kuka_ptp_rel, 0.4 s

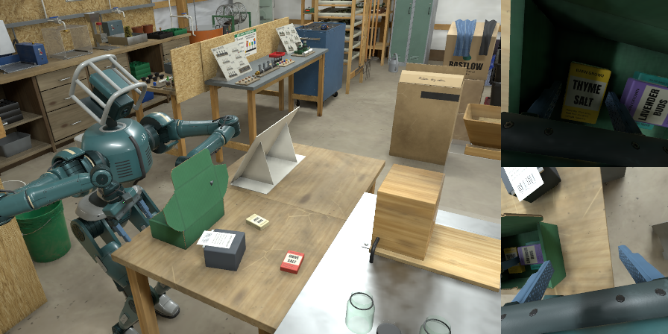R joints 122 75 -104 133 -81 76 -126, 375 -235 948, 30 22 -93, 11 -98 -19, 101. L joints 96 28 -100 121 -97 81 -83, 365 59 827, 14 0 -99, 4 -100 1, 69. Torso joints 278. Base. Camera 1282 -900 1696, -50 74 -46, 84 54 -4

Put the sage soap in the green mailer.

L: PTP_REL {A1 10.82, A2 4.78, A3 9.43, A4 0.26, A5 15.67, A6 7.91, A7 -5.64}
